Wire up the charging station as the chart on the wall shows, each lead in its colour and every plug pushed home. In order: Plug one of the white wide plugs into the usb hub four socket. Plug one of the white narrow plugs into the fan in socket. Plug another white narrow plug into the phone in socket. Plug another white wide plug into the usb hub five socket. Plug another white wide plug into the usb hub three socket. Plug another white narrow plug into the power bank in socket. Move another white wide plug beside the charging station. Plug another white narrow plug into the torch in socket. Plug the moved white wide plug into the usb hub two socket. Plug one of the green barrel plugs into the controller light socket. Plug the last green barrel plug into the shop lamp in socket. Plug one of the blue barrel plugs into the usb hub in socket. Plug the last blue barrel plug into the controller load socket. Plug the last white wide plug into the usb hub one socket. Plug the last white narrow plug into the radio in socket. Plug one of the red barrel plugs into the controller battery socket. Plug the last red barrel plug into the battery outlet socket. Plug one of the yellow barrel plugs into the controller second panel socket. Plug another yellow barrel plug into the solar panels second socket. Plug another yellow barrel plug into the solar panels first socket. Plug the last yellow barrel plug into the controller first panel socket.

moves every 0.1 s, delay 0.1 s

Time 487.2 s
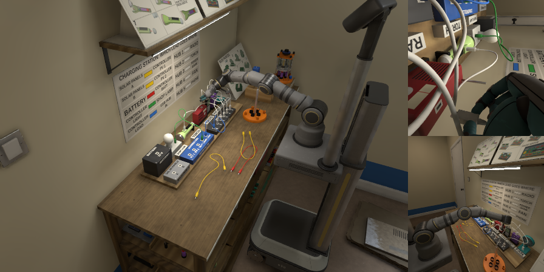C536 R495705629436572527454492412004t515526591i515547592m505538553e581655579

R498497508
R499499504
hold
hold
R500502500
R500506500
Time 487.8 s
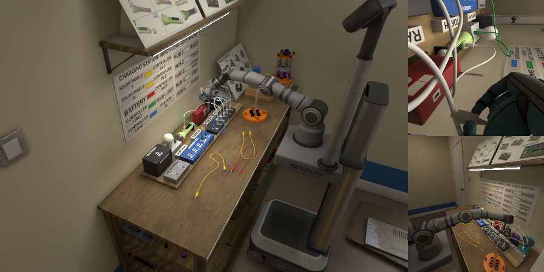C536 R494704631436572527453492412004t515526591i515547592m505538553e582659582

R500511500
R500515500
R500513500
R501510500
R501505498500500501500
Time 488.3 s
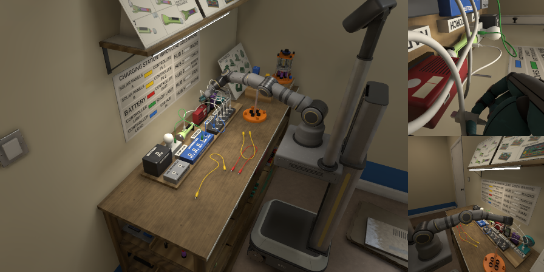C536 R494708631436572527453492412004t515526591i515547592m505538553e582660583

R502502495
R503500492
R504499490
R504499491
R504499492
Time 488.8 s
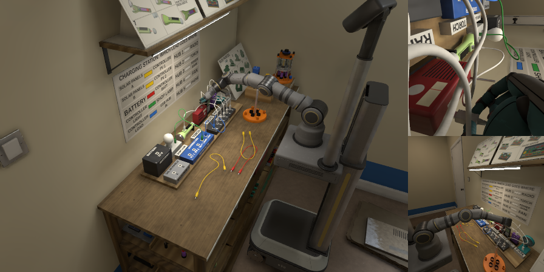C536 R495709629435571527453492412004t515526591i515547592m505538553e581657580

hold
R501499497
hold
hold
hold
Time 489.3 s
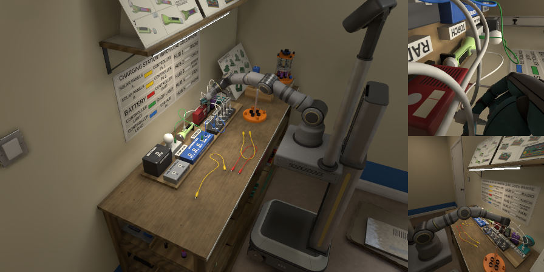C536 R496709627435571527454492412004t515526591i515547592m505538553e581654578

hold
R500501500501500500500
R499502500503500500500
R498503500
R498502499
R497502499
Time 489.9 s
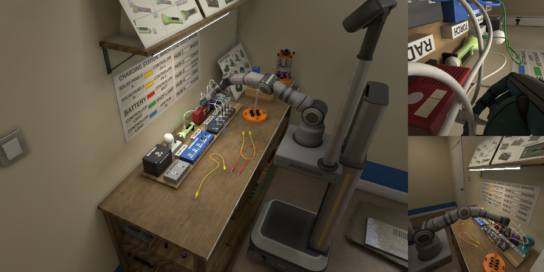C536 R495710627436571529454494412004t515526591i515547592m505538553e581654578

R497502499
R498502500
R500502501
R502503501
R502503501
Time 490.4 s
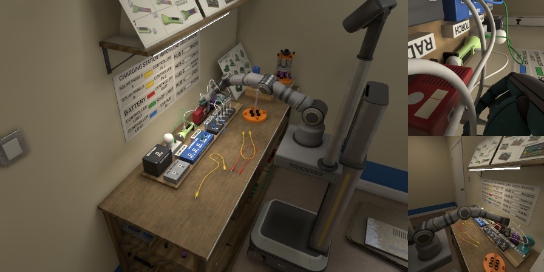C536 R494711627436571529454494412004t515526591i515547592m505538553e580655578

Rt501509496i502491495
Rt501510495i502490494
Rt501512495i502489494
Rt502513494i502488493
Rt502514493i502487492
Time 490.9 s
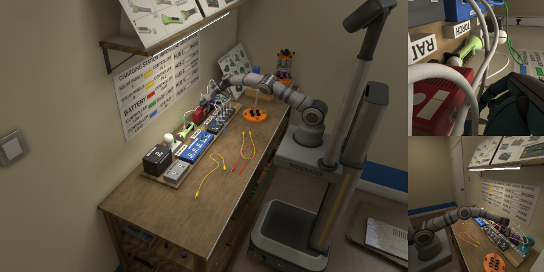C536 R495711627435571529454494412004t514526591i516547592m505538553e580655578

Ri503486491
hold
Rt503518490i504483488
R501503501t504525484i506477481
R501504501t504526483
R501505501
R500506501i506477480
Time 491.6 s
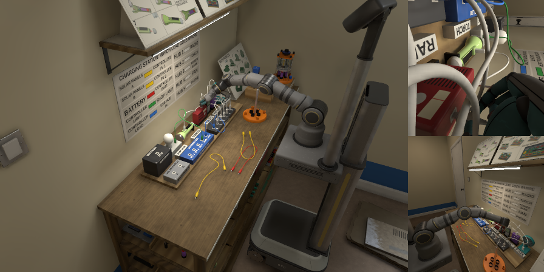C536 R495711627435570529454494412004t514527591i515547593m505538553e581655578

R500507501
hold
R501506502
R501506502
hold
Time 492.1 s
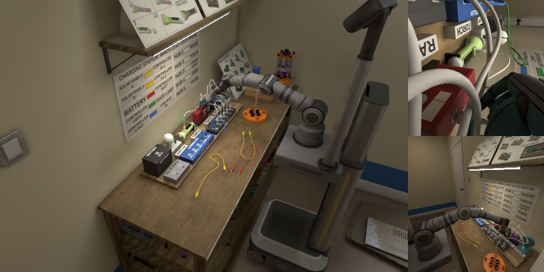C536 R495712626435570529454494412003t513527591i515548593m505538553e580655578

hold
R501507503
R501508504
R501510504
R501510504
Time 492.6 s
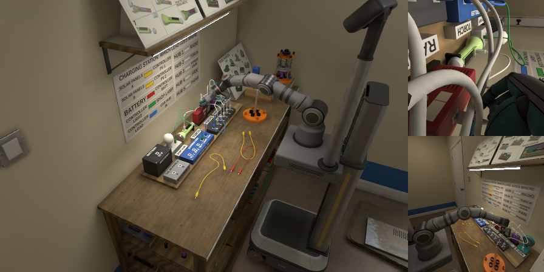C536 R495712626435570529454494412003t512527591i515548593m505538553e580655578

hold
hold
hold
R501506504500506499500
R501505504500510499500
R501505503500507499500
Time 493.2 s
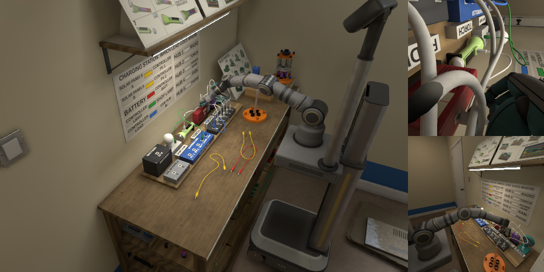C536 R495713627435570530453494412003t511528590i515548593m505538553e580655578

R501505504500498499500
R501506504500488499500
R502506504500484500500
R502507504500492500500
R502507503500502500500
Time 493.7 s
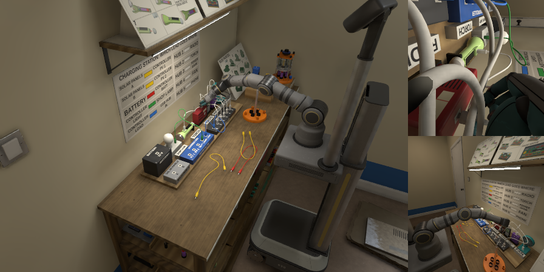C536 R495713627434571527457494410003t511528590i515548593m505538553e581657580

R501507503500507499500
hold
R501507503
hold
hold
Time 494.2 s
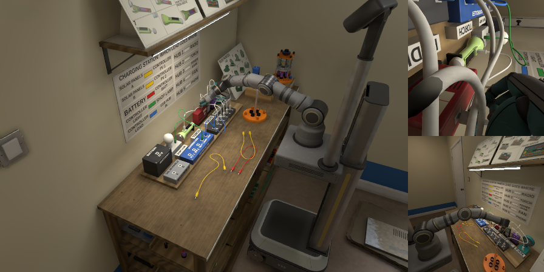C536 R495713627435570529454494411003t511528590i515548593m505538553e581656579

hold
R502508504
R502509504
R502510504e498506499
R502511505
hold
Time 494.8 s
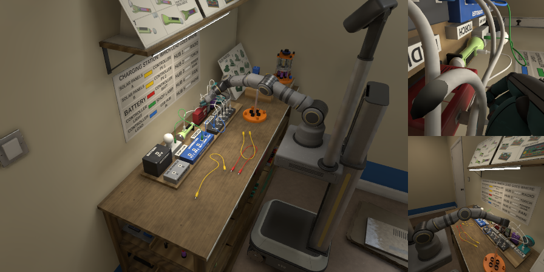C536 R495713627435571529454494411003t511528590i515548593m505538553e581656579

hold
hold
R502505503
R501503502
R501500502
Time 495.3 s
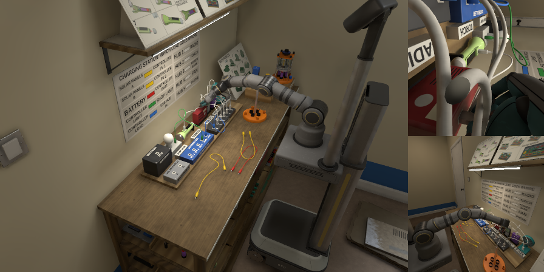C536 R495713627435570529454494411003t511528591i515548593m505538553e580657579

R501499502
R501498502i506475479
R501497502
hold
hold
